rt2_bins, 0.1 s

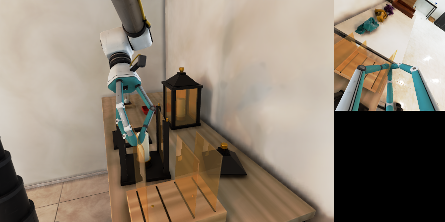R 407 -370 1027, -7 -70 -71, -99 11 -1, 0, tips 0 -6 198, 4 4 199, -4 4 199. Camera 295 -761 1250, 41 84 -35, 90 -44 -1

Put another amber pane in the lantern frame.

0 129 131 145 127 129 136 194 128 128 128 128 128 128 128 128 128
